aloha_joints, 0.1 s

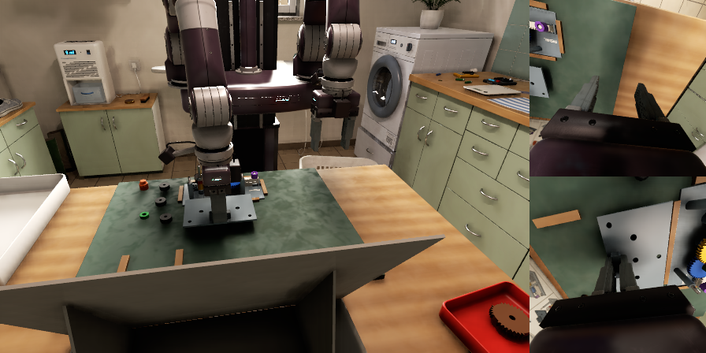R joints -7 39 26 82 0 33 -83, 496 -135 61, 0 0 -100, -100 0 0, 13. L joints -9 13 26 113 0 29 9, 380 136 148, 0 0 -100, 0 100 0, 65. Torso joints 792. Base. Camera 1026 -135 444, -86 15 -49, 17 99 1
[-0.161, 0.227, 0.447, 1.967, 0.007, 0.501, 0.153, 0.69, -0.122, 0.685, 0.454, 1.424, 0.004, 0.571, -1.455, 0.14, 0.792, 0.000, 0.000, 0.000]

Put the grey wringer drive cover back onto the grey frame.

[-0.162, 0.226, 0.447, 1.968, 0.006, 0.500, 0.153, 0.69, -0.125, 0.569, 0.446, 1.502, 0.004, 0.624, -1.454, 0.00, 0.792, 0.000, 0.000, 0.000]
